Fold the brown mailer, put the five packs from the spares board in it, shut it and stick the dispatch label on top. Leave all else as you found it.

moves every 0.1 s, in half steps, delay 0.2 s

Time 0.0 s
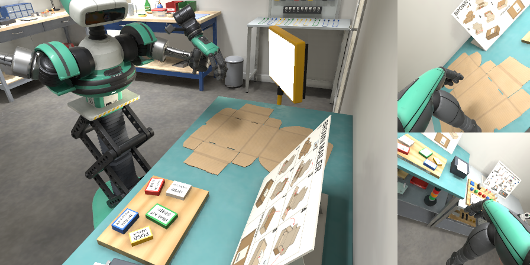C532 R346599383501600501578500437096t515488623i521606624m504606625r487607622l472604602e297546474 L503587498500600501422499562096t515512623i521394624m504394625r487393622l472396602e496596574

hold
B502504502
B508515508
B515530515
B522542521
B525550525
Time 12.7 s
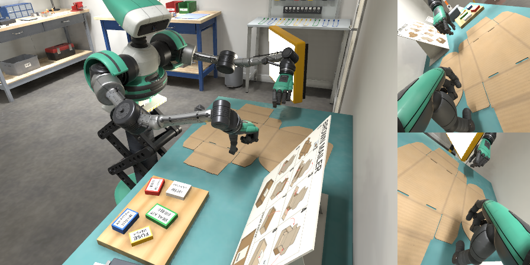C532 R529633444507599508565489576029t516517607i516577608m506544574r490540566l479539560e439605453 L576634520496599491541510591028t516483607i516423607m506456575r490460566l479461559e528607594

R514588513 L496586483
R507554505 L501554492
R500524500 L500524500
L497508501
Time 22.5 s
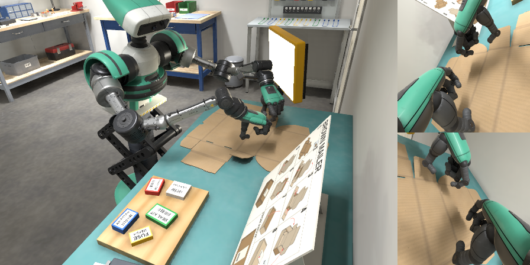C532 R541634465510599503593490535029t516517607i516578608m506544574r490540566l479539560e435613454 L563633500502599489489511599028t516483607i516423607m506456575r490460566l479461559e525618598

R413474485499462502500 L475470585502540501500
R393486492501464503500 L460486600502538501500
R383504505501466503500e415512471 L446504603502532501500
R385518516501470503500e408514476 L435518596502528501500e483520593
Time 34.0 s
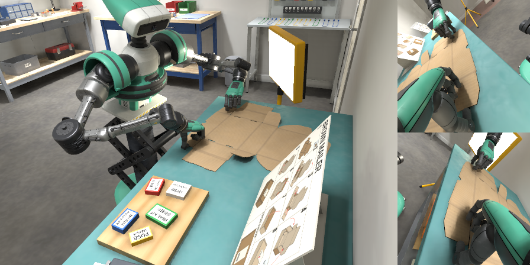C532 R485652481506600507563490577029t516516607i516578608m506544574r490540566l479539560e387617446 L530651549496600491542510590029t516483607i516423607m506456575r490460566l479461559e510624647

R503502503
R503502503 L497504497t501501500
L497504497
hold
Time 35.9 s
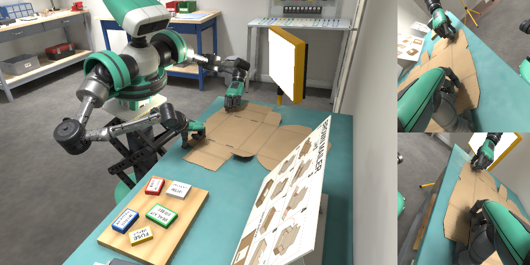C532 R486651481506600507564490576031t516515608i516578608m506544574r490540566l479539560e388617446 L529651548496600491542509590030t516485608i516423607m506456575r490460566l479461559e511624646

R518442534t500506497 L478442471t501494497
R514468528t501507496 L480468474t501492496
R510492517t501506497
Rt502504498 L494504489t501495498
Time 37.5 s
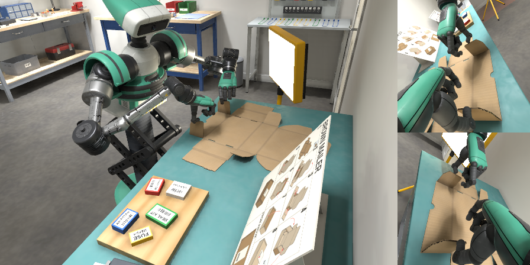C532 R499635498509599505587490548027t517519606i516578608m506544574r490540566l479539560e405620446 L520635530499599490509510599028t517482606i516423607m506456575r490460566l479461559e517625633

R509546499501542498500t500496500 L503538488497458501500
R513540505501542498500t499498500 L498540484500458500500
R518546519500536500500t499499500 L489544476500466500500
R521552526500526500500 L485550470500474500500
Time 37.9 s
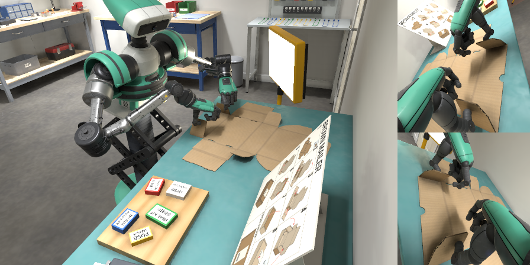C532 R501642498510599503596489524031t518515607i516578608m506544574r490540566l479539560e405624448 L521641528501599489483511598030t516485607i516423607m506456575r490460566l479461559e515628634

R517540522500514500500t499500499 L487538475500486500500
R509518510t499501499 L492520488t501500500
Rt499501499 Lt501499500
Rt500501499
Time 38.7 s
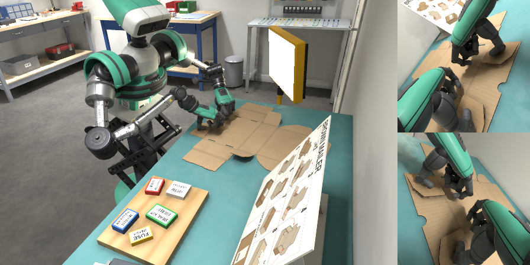C532 R504649501510599502599490509029t516517607i516578608m506544574r490540566l479539560e408628451 L518649523502599490469510595029t516484607i516423607m506456575r490460566l479461559e513633631

R479420467498464499500 L521422533499536497500
R481436462500460500500 L527436533500540500500
R491448449500458500500 L544450529502542501500
R501462431500458500500 L565462525500542500500
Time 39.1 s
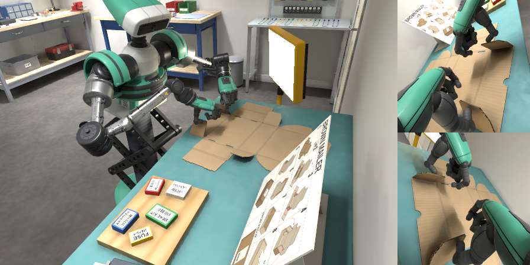C532 R501635495510599503594490531029t516517607i516578608m506544574r490540566l479539560e405619446 L522635529501599489491511599029t516484607i516423607m506456575r490460566l479461559e517625634

R517476407500460500500 L592476519500542500500
R532490394500462500500 L608492511500538500500
R551506394500466500500 L616508493500534500500
R565518402499470502500 L616520477500530500500
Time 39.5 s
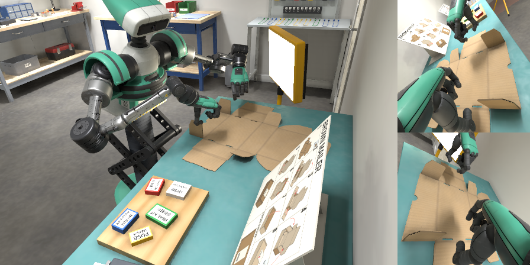C532 R503630479509599507582489556029t516517607i516578608m506544574r490540566l479539560e405616445 L539629533498599489519511598029t516484607i516423607m506456575r490460566l479461559e520622631

R574524407499472502500 L615524468500528500500
R576528413497476501500 L612528465501524498500
R578536418498482499500 L605536457501518498500
R570540432498490499500 L588540457502512496500
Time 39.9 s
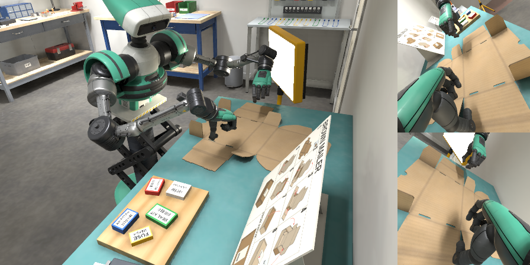C532 R519635458507599510568488572029t516517607i516578608m506544574r490540566l479539560e422615448 L564634527494599489539512591029t516484607i516423607m506456575r490460566l479461559e526618612

R552534455496496498500 L562534467
R531522474 L535522480
R513510490496500500500 L514510493
hold
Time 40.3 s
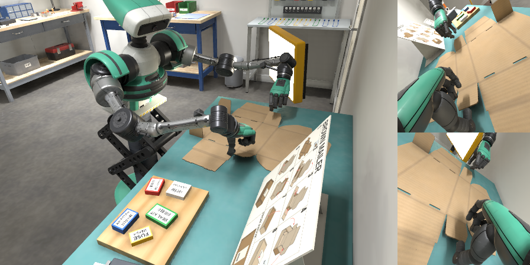C532 R529641450507599510565488575029t516517607i516578608m506544574r490540566l479539560e436612453 L575640521494599490543512590029t516484607i516423607m506456575r490460566l479461559e527611596

hold
hold
hold
hold
L500498500
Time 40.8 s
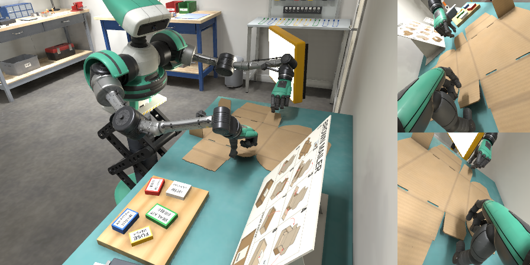C532 R529641450507599508565489575029t516517607i516578608m506544574r490540566l479539560e437611454 L576640521495599490542511590029t516484607i516423607m506456575r490460566l479461559e527611596

R498498499
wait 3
R508518512 L493518491
R515534521 L486532481
R516528524 L485526479502500501500
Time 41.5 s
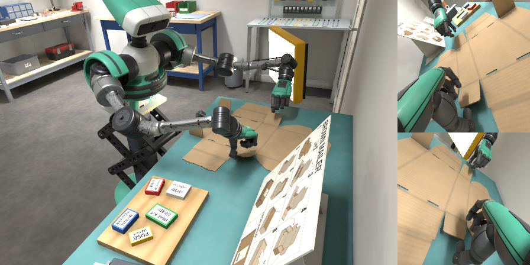C532 R529642450507599508565489575029t516517607i516578608m506544574r490540566l479539560e437611454 L575641520496599490542511590029t516484607i516423607m506456575r490460566l479461559e527611596

R512500518 L488500482
R515470521 L485470479
R516456529 L480458474t499499499
R514468523t500501500 L485468479
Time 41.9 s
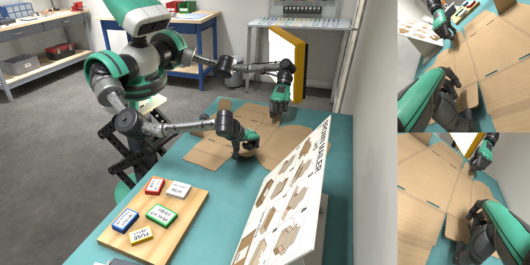C532 R532644453507599508566489575030t516516607i516578608m506544574r490540566l479539560e438612455 L573643517495599491542510590030t517485607i516423607m506456575r490460566l479461559e527612594

R506488511 L494488489
hold
Rt501501500
hold
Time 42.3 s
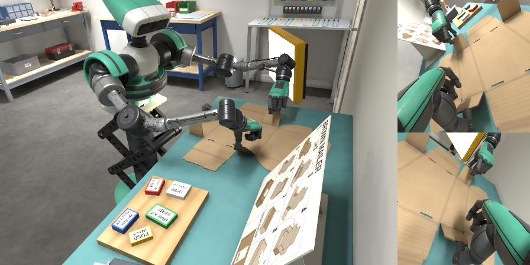C532 R534639457507599508565489575030t516516607i516578608m506544574r490540566l479539560e440611456 L571638514495599491542510590029t516484607i516423607m506456575r490460566l479461559e527611592

R503502503 L497502497
R507500509500502500500 L493500491500498500500
R519494523501510498500 L485494474500490500500
R533484540501522498500 L476484453500478500500
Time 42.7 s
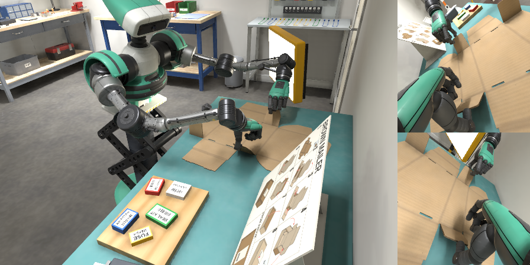C532 R534638457507599508565489575030t516516607i516578608m506544574r490540566l479539560e440611456 L571638514495599491542510590029t516484607i516423607m506456575r490460566l479461559e527611592

R538484544501528498500e501502498 L474484448499474502500
R530492532500522500500 L484490461497478501500
R514492513500512500500 L494492482498488499500
R504494506t500500499
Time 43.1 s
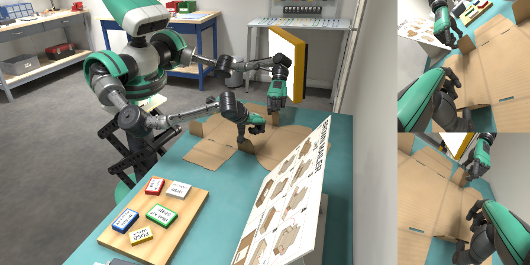C532 R540636464508599507575490565029t516517607i516578608m506544574r490540566l479539560e440611456 L567635506496599491529510595028t516483607i516423607m506456575r490460566l479461559e526613592

R499496502501502498500 L498498499500498500500t501500500
hold
hold
hold
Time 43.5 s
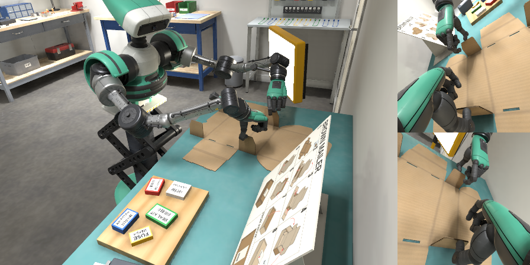C532 R541635465508599507578489562029t517517607i516578608m506544574r490540566l479539560e440611456 L566634504497599490526510596029t516483607i516423607m506456575r490460566l479461559e526613592

R508504506500516500500 L497504492500484500500
R517510511500532500500t499499500 L495510481500468500500e498516521
R519518512500542500500 L494516478500458500500
R518520510501542498500 L497518481500458500500
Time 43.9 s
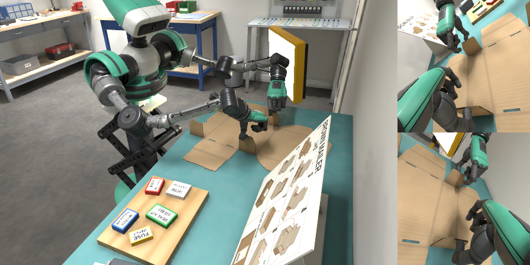C532 R542636466509599506584489554029t516517607i516578608m506544574r490540566l479539560e440612456 L566635503498599490516510598029t516483607i516423607m506456575r490460566l479461559e526615594

R516524509501542498500 L498526484500458500500
R516528509501542498500 L499528482498458499500
R516536513500542500500 L496536479498458499500t499500500
R519538517500538500500 L493540475498460499500
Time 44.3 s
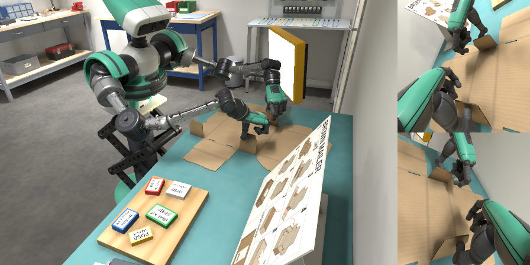C532 R546641468510599503596489527030t515516607i516578608m506544574r490540566l479539560e437616455 L566640499501599490487510599029t516483607i516423607m506456575r490460566l479461559e525619597

R519542521500526500500 L489540476500474500500
R516538520 L487538479500488500500
R510524513t501500500 L491522485t500501500
R502510505 L496510494t501501500
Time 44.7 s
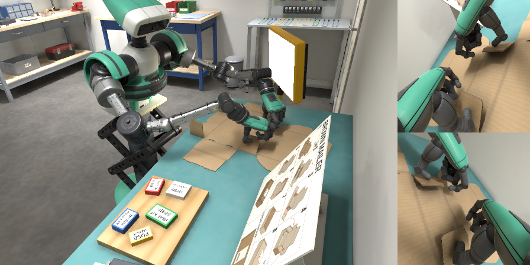C532 R549648471510599501599490509030t515516607i516578608m506544574r490540566l479539560e438619458 L565647495503599490468510594029t515483607i516423607m506456575r490460566l479461559e523623596

hold
hold
hold
R485462483500490500500 L509464521500510500500
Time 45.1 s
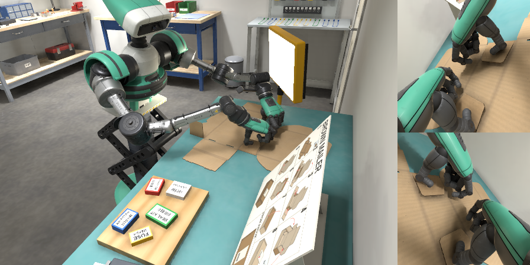C532 R550650472510599501599490509029t516516607i516578608m506544574r490540566l479539560e438619458 L564649494503599490468510594029t515484607i516423607m506456575r490460566l479461559e523624596

R470426468500478500500 L518428540500522500500
R459408459500468500500 L521408552498534499500t501500500
R451424466500460500500 L513424557500540500500
R436448466500458500500 L506446572500542500500t500499500
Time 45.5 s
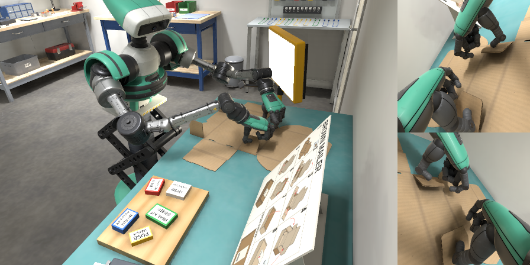C532 R546641468510599502598489518030t516516607i516578608m506544574r490540566l479539560e436615455 L566640498502599490477510597029t516484607i516422607m506456575r490460566l479461559e525619598

R419466466500458500500e448488469 L499466589500542500500t499500500
R400484464499458502500 L492484605500542500500
R388494466499460502500 L489494615502540501500
R385514469501462503500 L487512618502538501500
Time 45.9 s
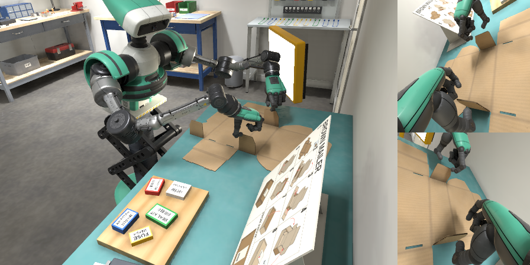C532 R530631460510599505587489548030t516516607i516578608m506544574r490540566l479539560e427613449 L566630516500599489509511599029t516484607i516422607m506456575r490460566l479461559e526617607

R387528470501466503500 L485526617502534501500e487508581
R389540470501468503500 L484540615501532503500
R392544472499472502500 L484544610501528503500
R414554472499478502500 L490554589501522503500
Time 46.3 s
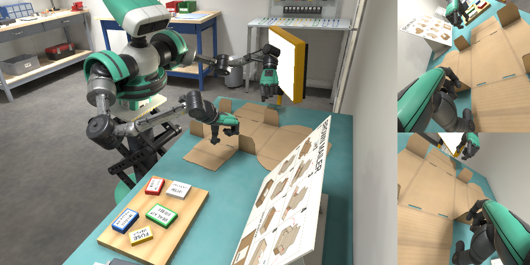C532 R510635455509599507575489565030t516516607i516578608m506544574r490540566l479539560e410615445 L563634536498599490530510595029t516484607i516422607m506456575r490460566l479461559e524619623

R439560474501486503500 L499560565502514501500
R470546483501492503500 L502546536
R488520493 L503520514
R498502499
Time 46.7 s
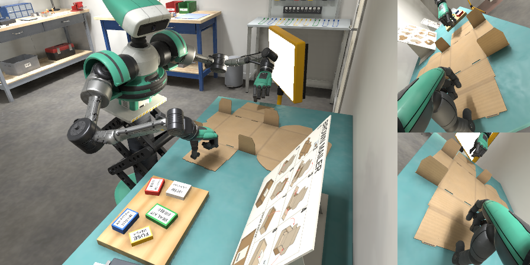C532 R495645450507599508566489574030t516516607i516578608m506544574r490540566l479539560e399617445 L562644552496599490542511590029t516484607i516423607m506456575r490460566l479461559e520621633

hold
hold
R497516501500502500500 L505516498500502500500
R497532501 L510532498500504500500
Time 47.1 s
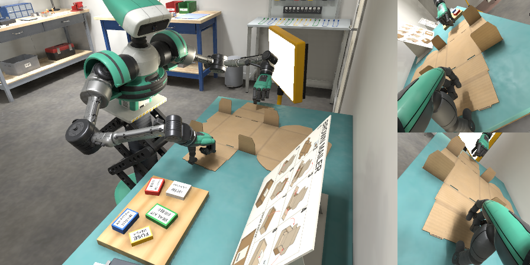C532 R494646449507599508565490575030t516516607i516578608m506544574r490540566l479539560e399617445 L562645553495599491542510590029t516484607i516422607m506456575r490460566l479461559e520621633

R497532501500502500500 L507532499
R499516502 L504516500
R499506502 L502504501
hold
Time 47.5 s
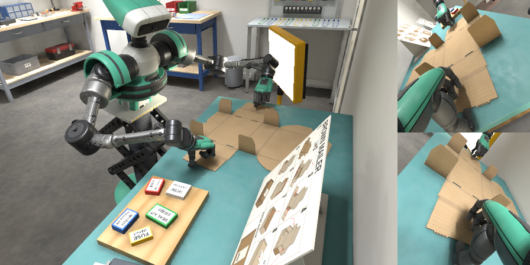C532 R494651450507599508566490574030t516516607i516578608m506544574r490540566l479539560e398619445 L563650553495599491544510589029t516484607i516422607m506456575r490460566l479461559e519623631

hold
L500500500
hold
R500500500
R500502500 L498502499
R500504500
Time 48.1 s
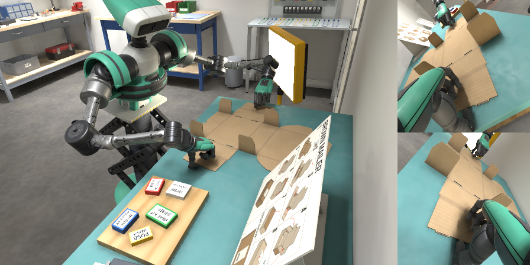C532 R494652450507599508566490574030t516516607i516578608m506544574r490540566l479539560e398619445 L563651553495599491544510589029t516484607i516422607m506456575r490460566l479461559e519623631

R500506500 L500504500
R500508500
L500504500
Lt501500500
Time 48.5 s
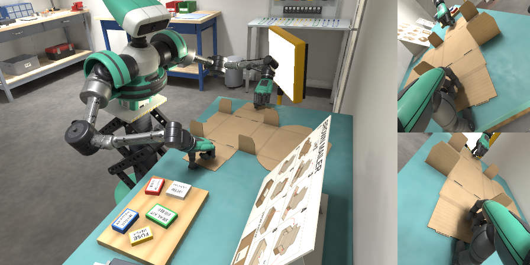C532 R494652450507599507566490574029t516517607i516578608m506544574r490540566l479539560e398619446 L563651553495599491544510589029t515483607i516422607m506456575r490460566l479461559e519623631

hold
Rt500499500
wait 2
Rt499499500
R503506503 L499504497
L497504497
R503508503
L499504497t501501500
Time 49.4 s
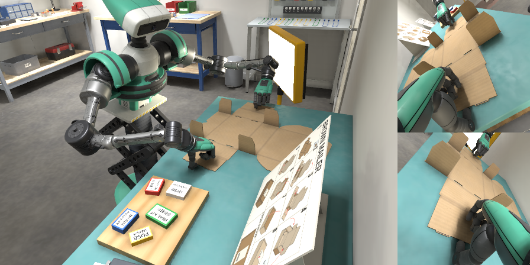C532 R494652450507600507567490574030t515516607i516578608m506544574r490540566l479539560e398619446 L563651553496599491544510589029t516483607i516422607m506456575r490460566l479461559e519623631

R503508503 L499504497
Rt501500500 L498504495
R503508503
R503508503 Lt501500500
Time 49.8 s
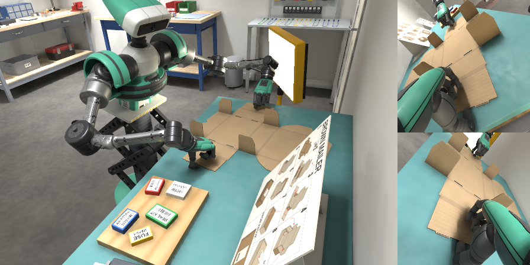C532 R494652450507600507567490574030t515516607i516578608m506544574r490540566l479539560e398619446 L563651552496599491544510589029t516484607i516422607m506456575r490460566l479461559e519623631

L499504497
R502506505 L497504497
R502506505
hold
L499504497
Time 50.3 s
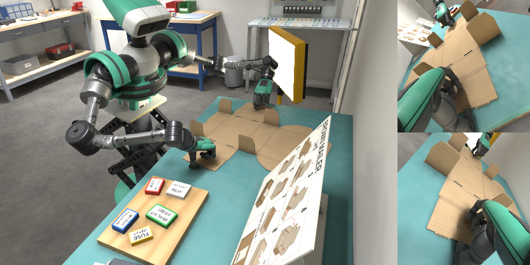C532 R495652451507600507566490574030t516516607i516578608m506544574r490540566l479539560e398619446 L563651552496599491544510589029t516484607i516422607m506456575r490460566l479461559e519623631

Rt501500500
hold
hold
R503508503
L497504497
R502508505
R504508506t501501500 Lt500499500
L498504495
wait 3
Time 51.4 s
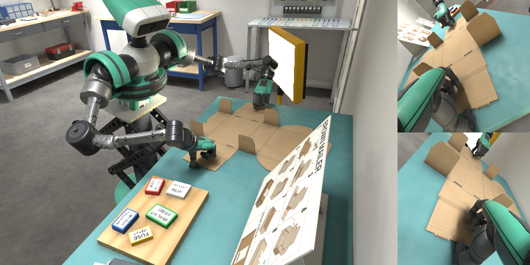C532 R495652451507600507567490574030t516516607i516578608m506544574r490540566l479539560e398619446 L562651551496600491543510590030t516484607i516422607m506456575r490460566l479461559e519623631

R505494509504500500500 L495492491t499498499
R507480514 L492476488
R514450523t501502499 L485450479497502501500
R519432532t501504498 L478432471
R517444531t501506497 L479446472t500495497
